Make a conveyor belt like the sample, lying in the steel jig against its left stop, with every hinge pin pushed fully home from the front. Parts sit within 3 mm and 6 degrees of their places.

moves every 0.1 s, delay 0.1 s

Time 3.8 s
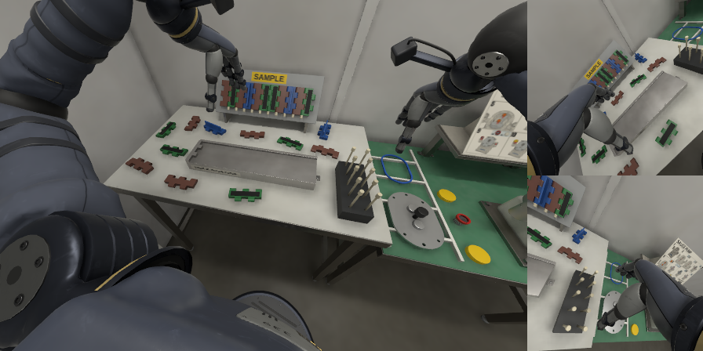C549 R577560337500600500547500588096t515488623i521606624m504606625r487607622l472604602e616545260 L476545351500600500453500412096t515512623i521394624m504394625r487393622l472396602e395537322 E529550

hold
B503500505
B511500518
B521501536
R499502504 L499502504 B530501551
B537502560
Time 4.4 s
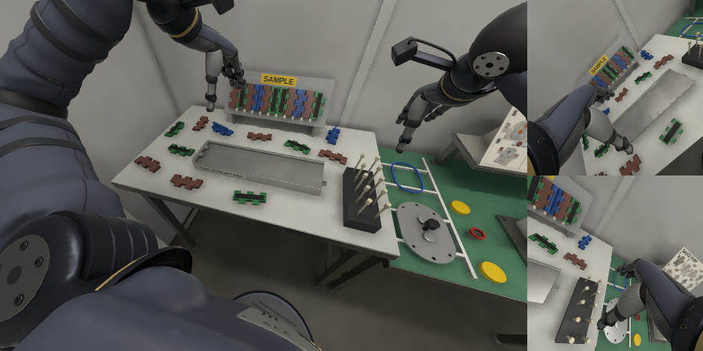C549 R577560337500600501547500588096t515488623i521606624m504606625r487607622l472604602e615545257 L476545351500600500453500412096t515512623i521394624m504394625r487393622l472396602e396537324 E529550

R499501503 B540502565
L499500500 B540502566
R499499499 B536502560
B530502549
B520501533
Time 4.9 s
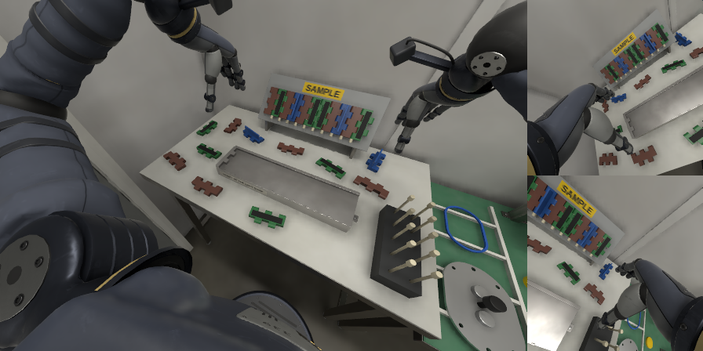C550 R577561337500600500547500588096t515488623i521606624m504606625r487607622l472604602e615544256 L476545350500600500453500412096t515512623i521394624m504394625r487393622l472396602e396537322 E529550

R500498497 B510500515
R502498495 L502498496
hold
hold
hold
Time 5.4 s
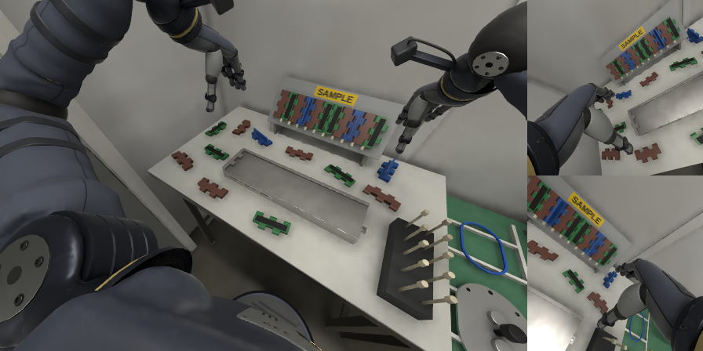C549 R577560337500600500547500588096t515488623i521606624m504606625r487607622l472604602e615545261 L476545351500600500453500412096t515512623i521394624m504394625r487393622l472396602e395537323 E529550

hold
hold
hold
hold
Li499500500m500504500
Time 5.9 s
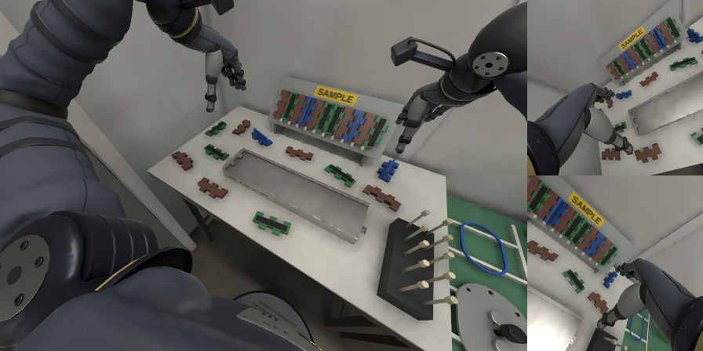C549 R577560337500600500547500588096t515488623i521606624m504606625r487607622l472604602e616545260 L476545351500600500453500412096t515512623i521394624m504394625r487393622l472396602e395537322 E529550

Li498500500m500524497r500516501l500505502
Li496500500m501551480r500543492l502529507
Li495500500m502555456r502563465l506558492
Lm502535456r503549448l507559464
Lm501513472r502523457l505534455
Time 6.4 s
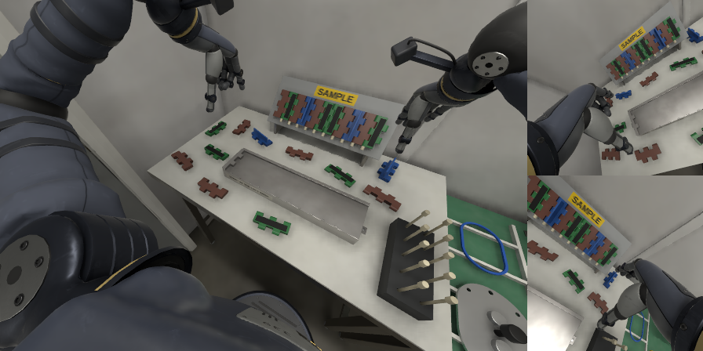C549 R577560337500600500547500588096t515488623i521606624m504606625r487607622l472604602e616545260 L476545351500600500453500412074t515512623i516395624m505451595r488449602l475441604e395537322 E529550

Lr501504479l501508465
Lm500502495l500500488
Lt500498501i500502501r500500496l500500495
L498500499500503500500t500490501i500511501m500500497
L496501498500506501500t500489501r500499497
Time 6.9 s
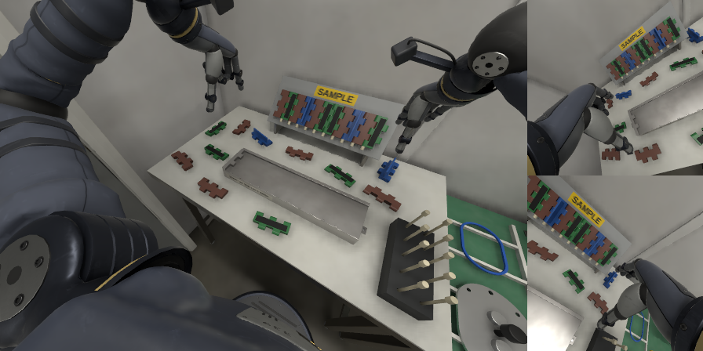C549 R577560337500600500547500588096t515488623i521606624m504606625r487607622l472604602e616545260 L476545350500600500453500412069t515511623i515398625m506457575r490460568l478461561e395537322 E529550

L492510496501513501500t500494502i500503501l501500499
L487521494502521502500t500485503i500512502m500500498r500500498l501500498
L482533492503528503500t500501500i500501500m501500500r500500499l500500499
L479541491503533503500i500499498
L478546491503535502500t500506498i500494498m500500501r500500501l500500501
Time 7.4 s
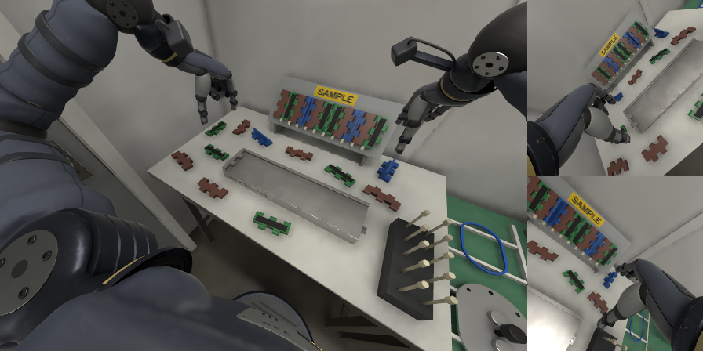C549 R577560337500600500547500588096t515488623i521606624m504606625r487607622l472604602e616545260 L470556348496600504424500434049t515498626i515411627m506456573r490460565l479461559e386544313 E529550

L478549490504535501500t500500499i500498499
L477551490504536501500t500497500
Re500500501 L477552490505536501500t500492501i500511501m500500499r500500499l500500499e485508467
L477553491505536500500t500499500i500501500m500500501r500499500l501500500
L477555492505536500500t500494500i500507500m500500499r500500499l500500499
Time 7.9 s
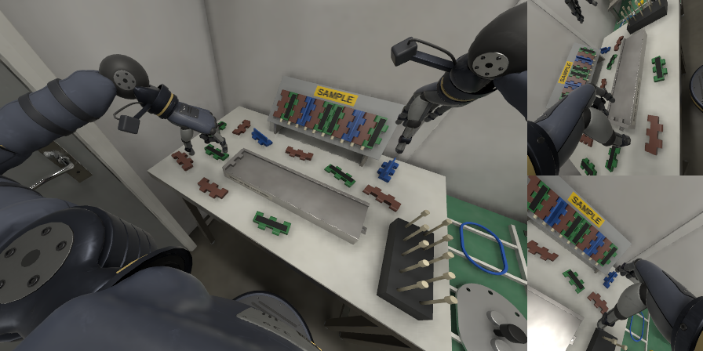C549 R577560337500600500547500588096t515488623i521606624m504606625r487607622l472604602e616545260 L458583343499599513400500495048t515498625i515412626m506456574r490460566l478461559e374550292 E529550

L478556492505534499500t500502499i500494499m500500501r500500501l500500501
L480555492504532499500
L484546494503525499500
L489534496502517499500
L494521498502509500500
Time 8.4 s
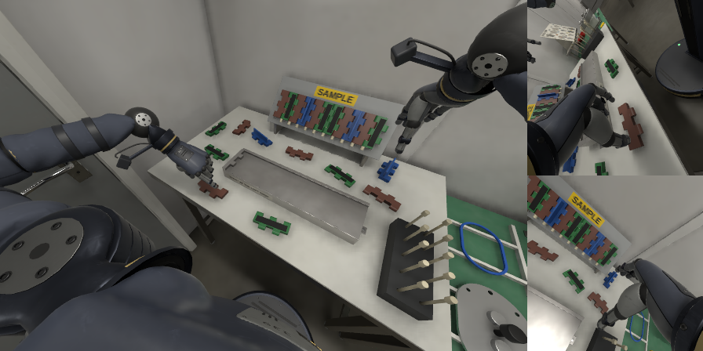C549 R577561337500600500547500588096t515488623i521606624m504606625r487607622l472604602e616545260 L448611339510598517412501547051t515498624i515407625m506456575r490460567l478461560e372550287 E529550

L498511499501504500500
L500505499
hold
L500500500
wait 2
L501507500
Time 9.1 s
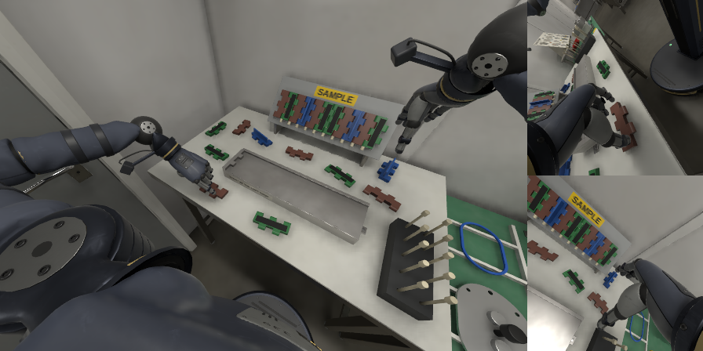C549 R577561337500600500547500588096t515488623i521606624m504606625r487607622l472604602e616545260 L447615338511598518415500552052t515499624i515407625m506456575r490460567l478461560e372550288 E529550

L502516500500500501500
L502520501
L501518501
L501513501
L501509501
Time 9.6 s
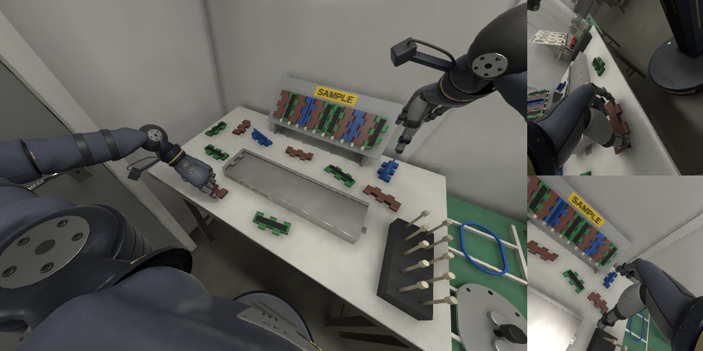C549 R577561337500600500547500588096t515488623i521606624m504606625r487607622l472604602e616545260 L448623339510598518415500552052t515499624i515407625m506456575r490460567l478461560e374550291 E529550

L501505501
L501502501t500495500i500506500
L500500501
Lt500495500i500507500
Lt500495500i500507500
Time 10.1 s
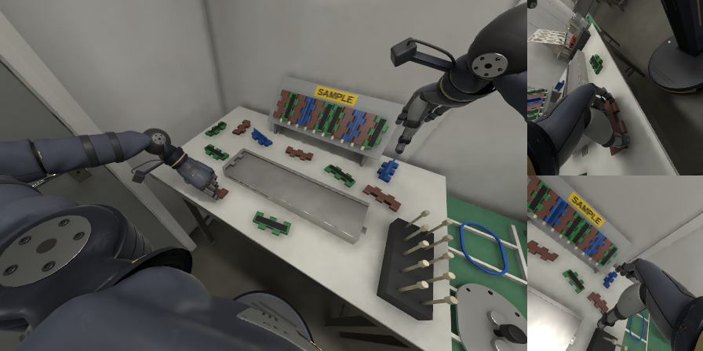C549 R577561337500600500547500588096t515488623i521606624m504606625r487607622l472604602e616545260 L448625340510598518415500552047t515496624i515411625m506456575r490460567l478461560e374550293 E529550

Lt500495500i500506500
Lt499500500i500502500
Lt500493500i500507500m500500499r500500499l501500499
Lt500487500i501514500m500500497r500500497l501500497
L500499500t501481499i501519499
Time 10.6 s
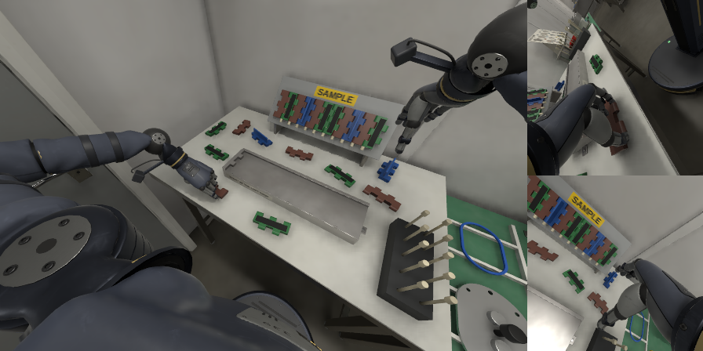C549 R577561337500600500547500588096t515488623i521606624m504606625r487607622l472604602e616545260 L448625340510598518415500552042t515493624i515415625m506456575r490460566l479461560e374550293 E529550

L500494500m500500497r500500497l501500497
L500487500t501481498i501518498m500500497r500500497l501500497
L501476500m500500497r500500497e498502492
L502467500500498500500i502518498m500500497r500500497l500500498e497504491
L507465504500492500500m500500497r500500497l500500498
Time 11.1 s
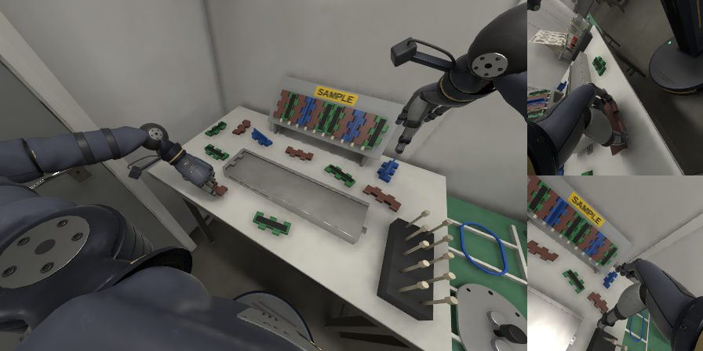C549 R577561337500600500547500588096t515488623i521606624m504606625r487607622l472604602e616545260 L448620340510598518415500552040t515491624i514417625m506456570r490460562l479461555e373550291 E529550

L513469507499484501500
L520475512499476501500t501482499m500500497r500499497l500499498
L525481515499471501500
L528486516499468501500m500500497
L528490516499467501500m500499498r499499499l500499499
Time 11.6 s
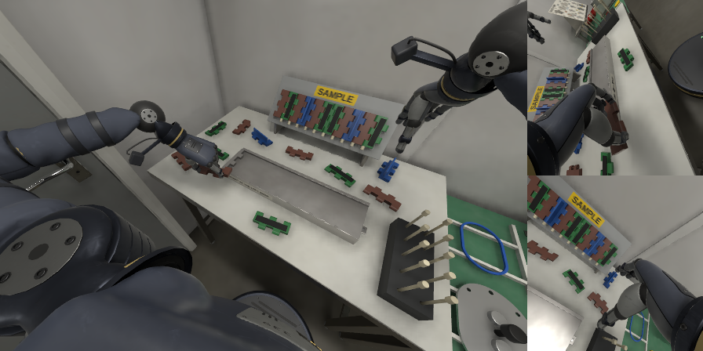C549 R577560337500600500547500588096t515488623i521606624m504606625r487607622l472604602e616545260 L456604345502598519402498521040t515492624i515417625m506456565r491460558l479460553e374550291 E529550

L528492517499467501500
L528494517498467501500
L528497517498467501500m500499499r500499499l500499499
L528499517499466500500
L527502517499466500500
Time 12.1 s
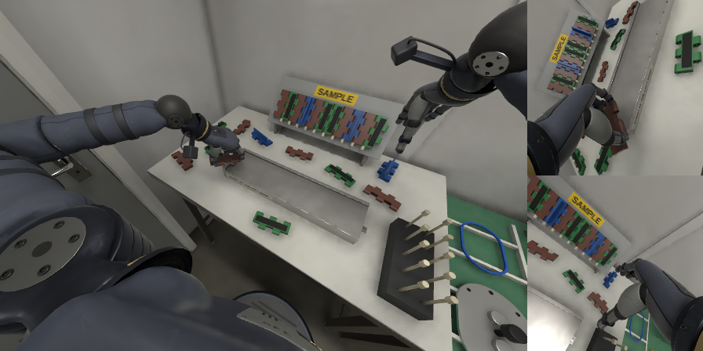C549 R577560337500600500547500588096t515488623i521606624m504606625r487607622l472604602e616545260 L471600355489599512410495456040t515492624i515417625m506455563r490458556l478459551e383550309 E529550

L526505517499468500500e532499539
L523509516499471500500e533499536
L519512513499476500500e530500529
L512516508499484501500
L506517504500492501500
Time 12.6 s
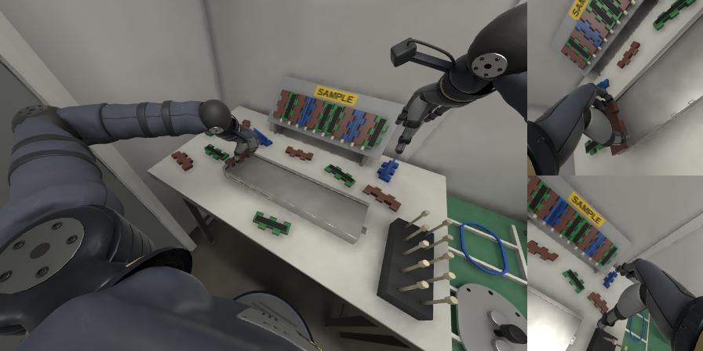C549 R577561337500600500547500588096t515488623i521606624m504606625r487607622l472604602e615545260 L483604362486599503441494419041t515492624i515417625m506455563r490458556l478458551e396550324 E529550

L501514501
L500508499
L500503499
hold
L500500500
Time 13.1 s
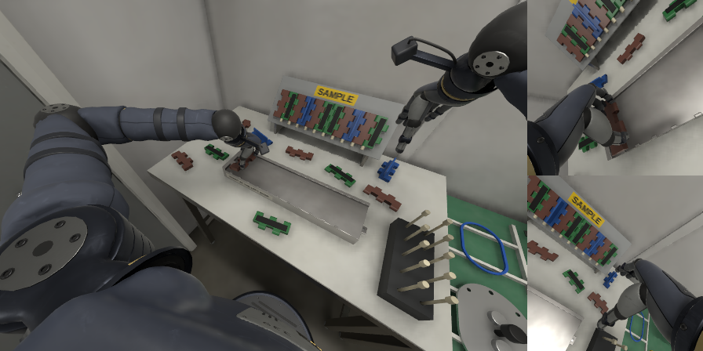C549 R577560337500600500547500588096t515488623i521606624m504606625r487607622l472604602e616545260 L484610363485599502447493415041t515492624i515417625m506455563r490458556l478458551e399552327 E529550

hold
hold
L499505500
L499511499501500499500
L500511499
L500507500
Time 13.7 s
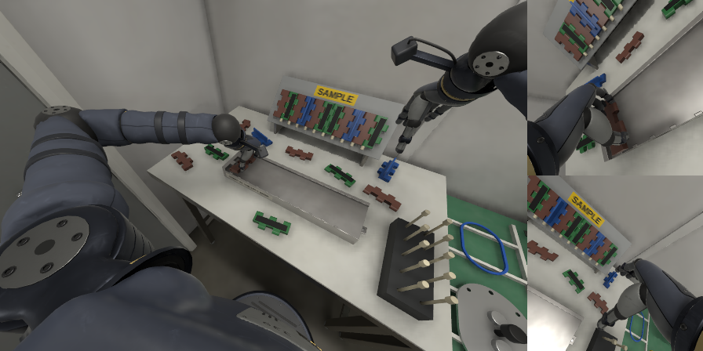C549 R577560337500600500547500588096t515488623i521606624m504606625r487607622l472604602e616545260 L484613363485599503447494415041t515492624i515417625m506455563r490458556l478458551e399553326 E529550

L501504502
L502502504
L501502503502500499500
L499503501504500497500
L497503501504500497500i501515499r500499500
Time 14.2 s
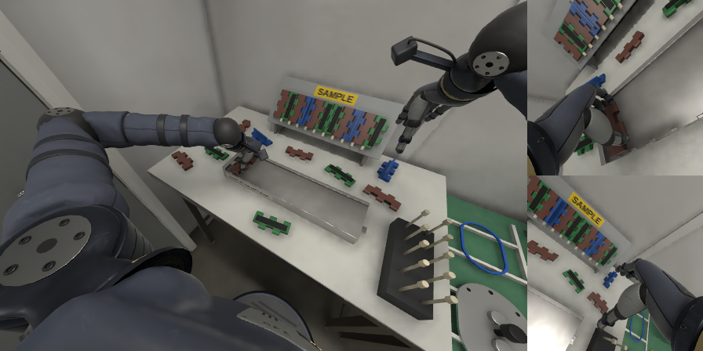C549 R577560337500600500547500588096t515488623i521606624m504606625r487607622l472604602e616545260 L484615364488599506447498415041t516493625i515418625m506455563r490458556l478458551e398554326 E529550

L496502503
L494501504
L493501505
L492501505
L493501505
